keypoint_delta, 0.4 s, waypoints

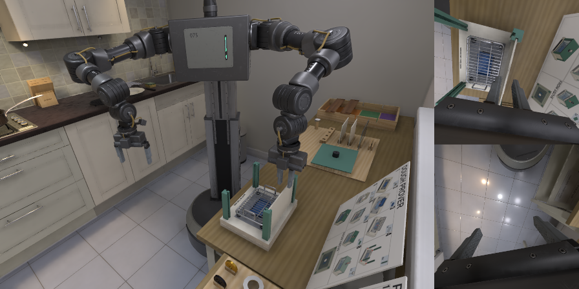R -360 477 800, 0 100 0, 98 0 -18, 110. L 200 486 622, 1 100 0, 79 -1 -61, 23. Base. Camera 1413, -3 47 88, 100 6 0

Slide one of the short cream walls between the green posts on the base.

R501500500500500500500500500 L607496630506501498495500506 B500500500
